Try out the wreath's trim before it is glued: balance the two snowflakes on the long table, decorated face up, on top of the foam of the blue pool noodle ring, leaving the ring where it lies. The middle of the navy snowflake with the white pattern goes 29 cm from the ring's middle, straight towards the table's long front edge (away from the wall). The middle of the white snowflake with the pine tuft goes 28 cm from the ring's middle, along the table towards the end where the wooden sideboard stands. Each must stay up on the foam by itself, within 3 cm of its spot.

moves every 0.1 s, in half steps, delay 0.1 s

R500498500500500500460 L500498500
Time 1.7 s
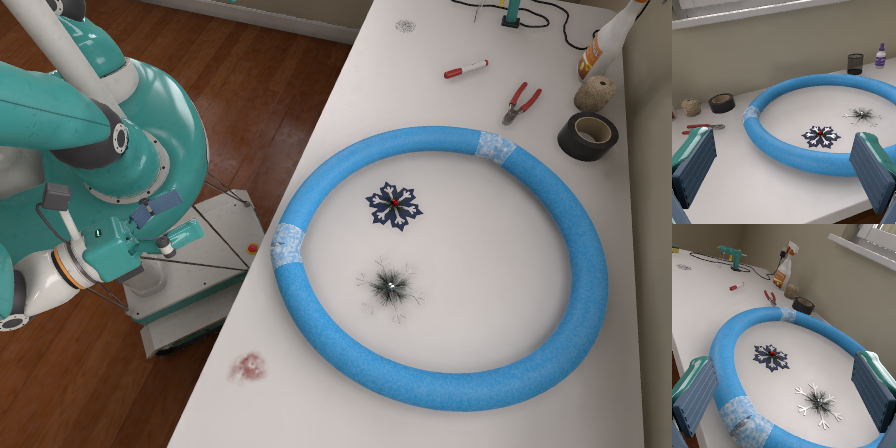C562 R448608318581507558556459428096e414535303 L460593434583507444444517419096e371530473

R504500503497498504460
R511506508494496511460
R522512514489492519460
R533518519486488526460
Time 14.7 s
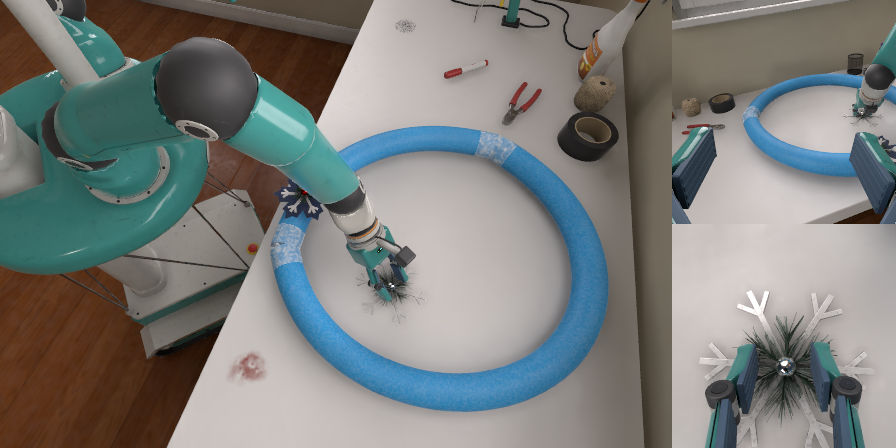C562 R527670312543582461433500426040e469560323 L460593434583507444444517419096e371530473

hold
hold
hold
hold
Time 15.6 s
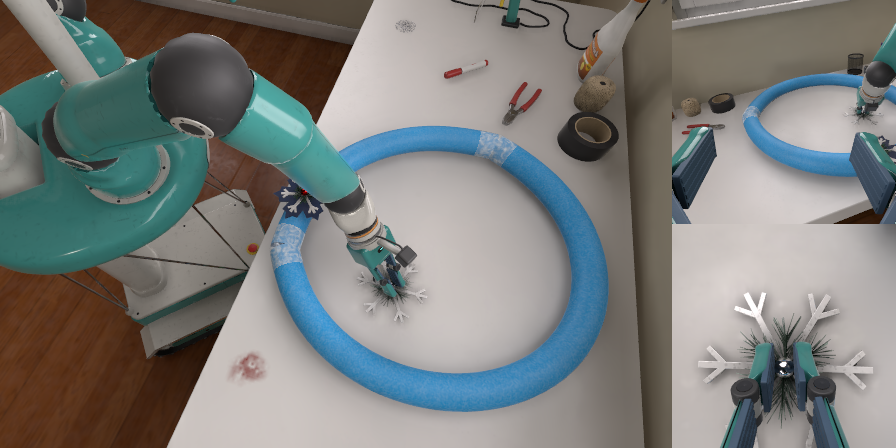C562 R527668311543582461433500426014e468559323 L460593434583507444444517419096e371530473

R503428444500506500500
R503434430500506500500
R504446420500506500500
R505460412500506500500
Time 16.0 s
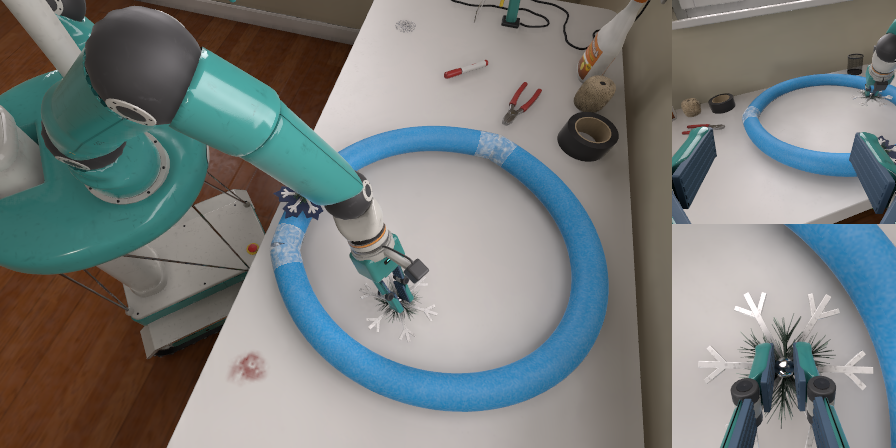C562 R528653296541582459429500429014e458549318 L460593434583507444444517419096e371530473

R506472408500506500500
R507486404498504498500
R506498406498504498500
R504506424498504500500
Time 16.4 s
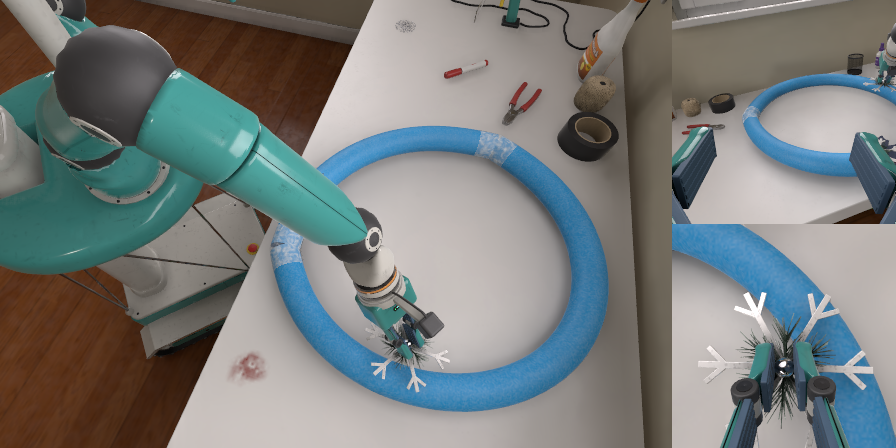C562 R529649277540581458427500432014e456550313 L460593434583507444444517419096e371530473

R502506448498504500500
R502504474
R499500492
hold
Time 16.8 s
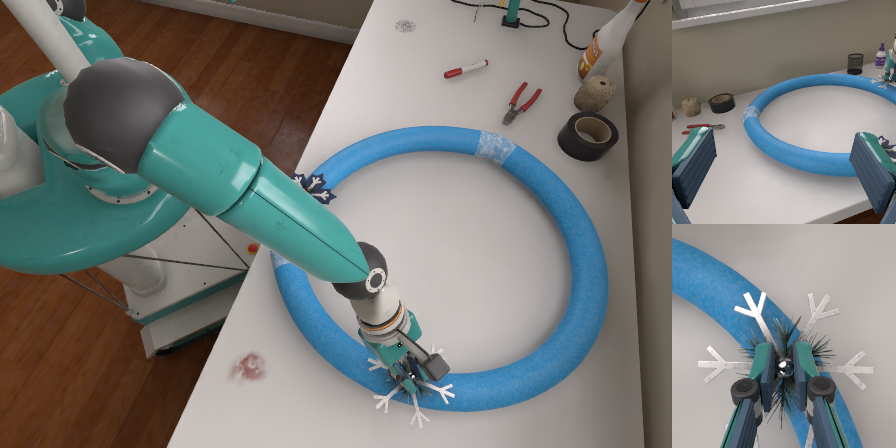C562 R529651268539581456425500433014e456554309 L460593434583507444444517419096e371530473

hold
R500510500
R500524498502500500500
R500522498
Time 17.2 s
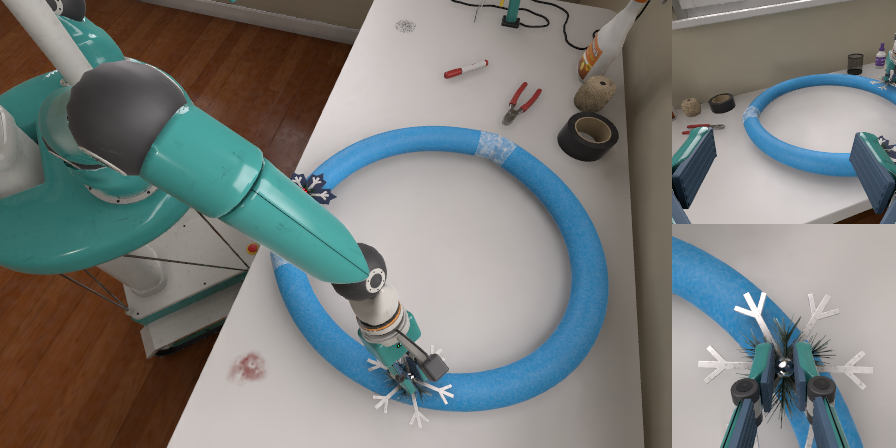C562 R529653268539581456425500433014e457555309 L460593434583507444444517419096e371530473

R500510500
hold
R498500500
hold
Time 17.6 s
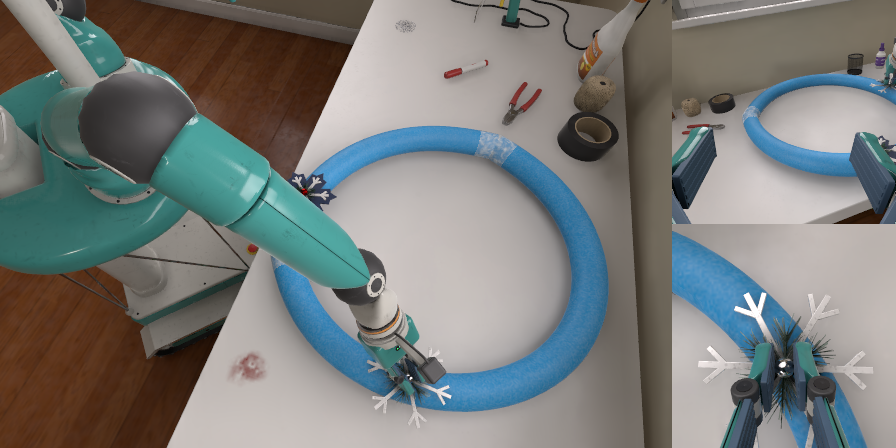C562 R529655268539581457425501433014e458557308 L460593434583507444444517419096e371530473

hold
R500498500500500500526
hold
hold
hold
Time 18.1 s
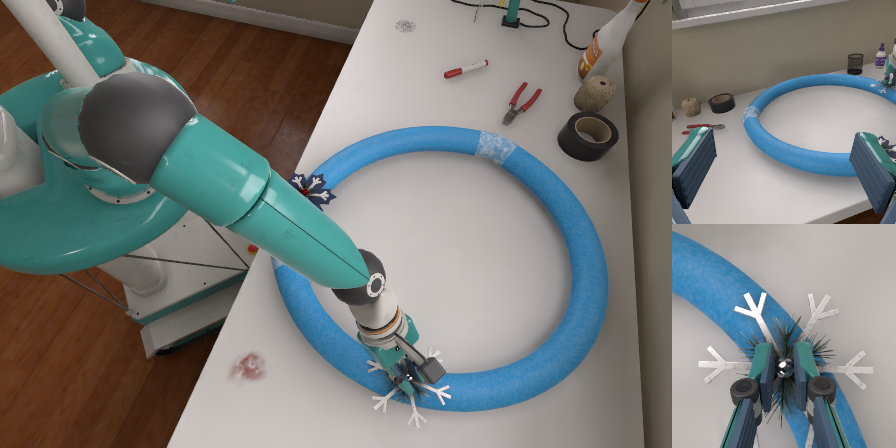C562 R529656268539581457425501433018e458557308 L460593434583507444444517419096e371530473

hold
hold
R498490500500500500540
R498474502500500500540
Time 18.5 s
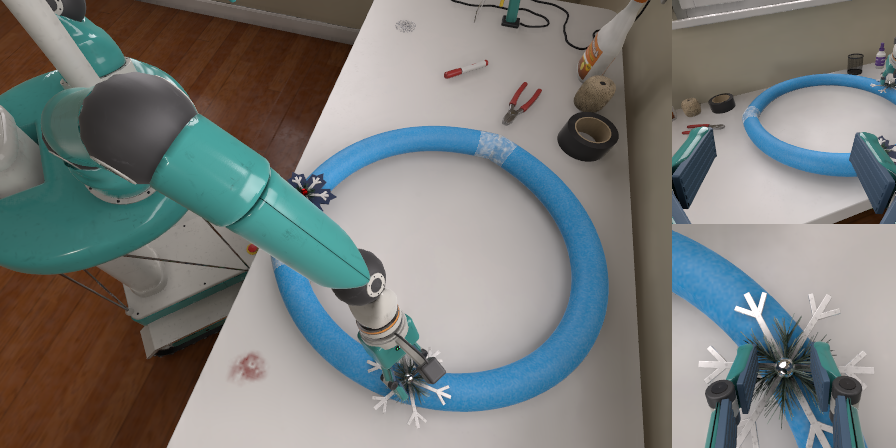C562 R529655268539581457425501433046e458556308 L460593434583507444444517419096e371530473

R493454505500500500540
R488434512500500500539
R485422516
R483420518
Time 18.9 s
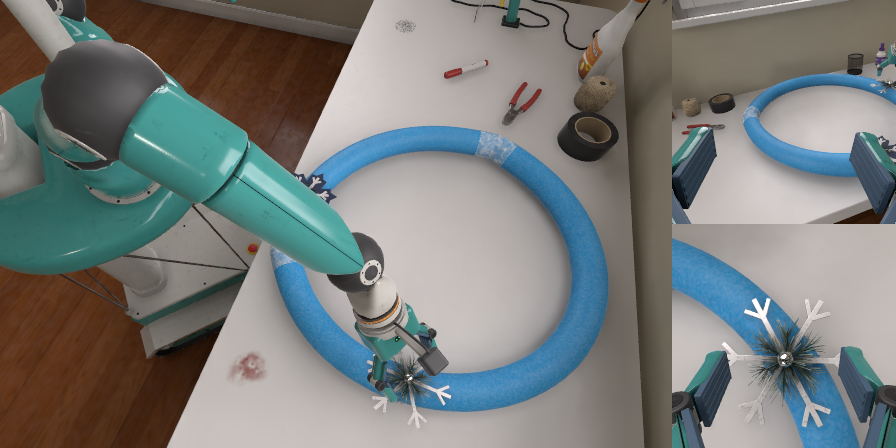C562 R528644270539581457425501433080e454551310 L460593434583507444444517419096e371530473

R483422518
R483422518
R483430518
R486442514
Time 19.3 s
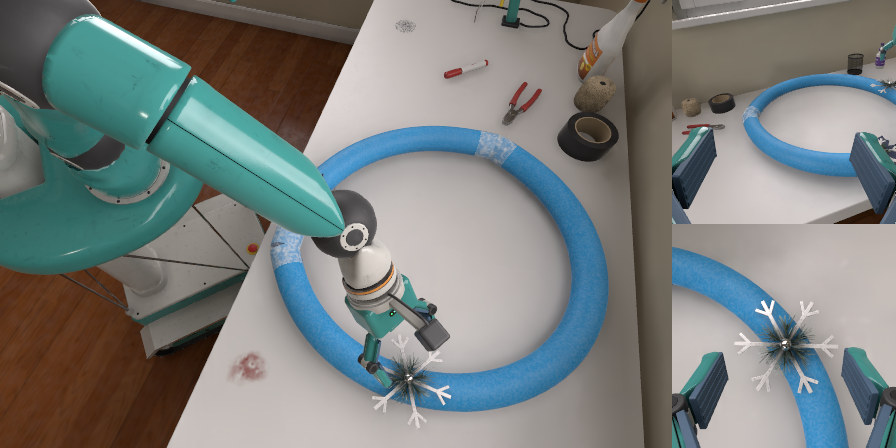C562 R524628274539581457425501433089e445541314 L460593434583507444444517419096e371530473

R491462509
hold
hold
hold
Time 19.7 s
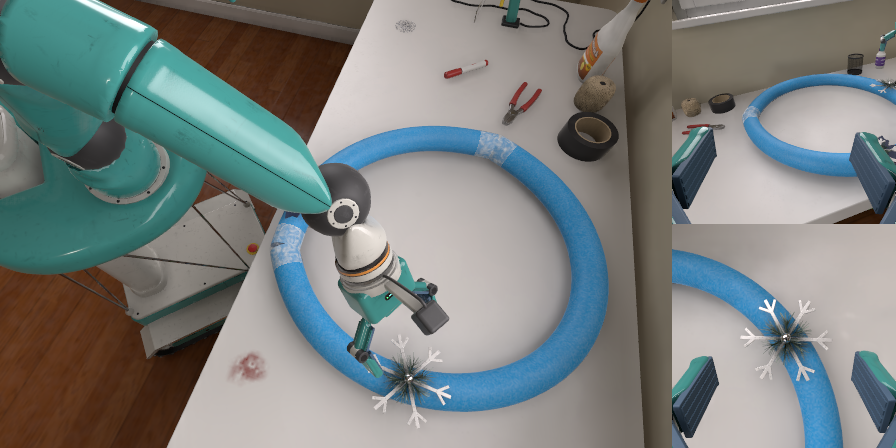C562 R523621275539581457425501433096e440537316 L460593434583507444444517419096e371530473

hold
hold
hold
hold
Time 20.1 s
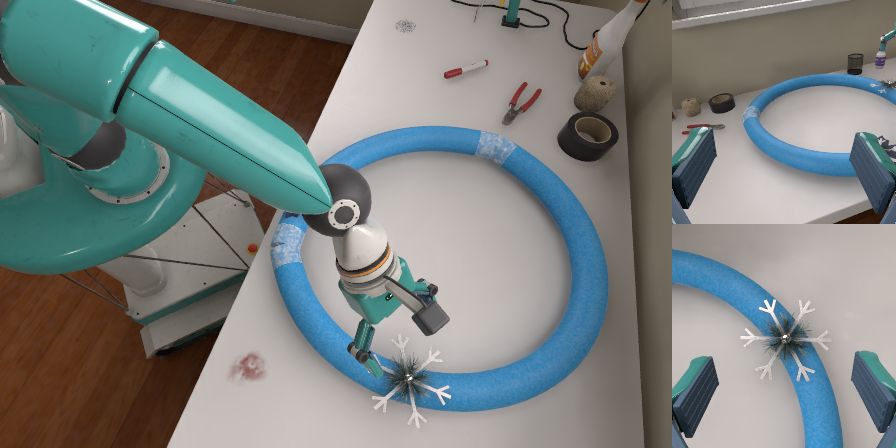C562 R523621275539581457425501433096e440537316 L460593434583507444444517419096e371530473

hold
hold
hold
hold
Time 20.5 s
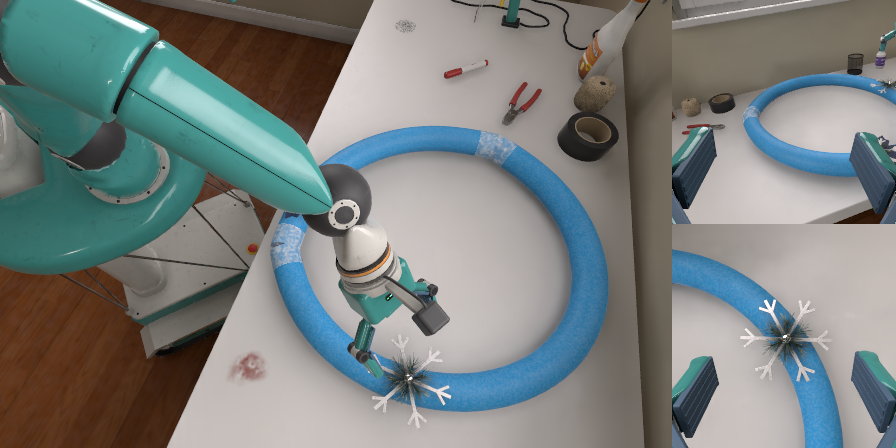C562 R523621275539581457425501433096e440537316 L460593434583507444444517419096e371530473

done
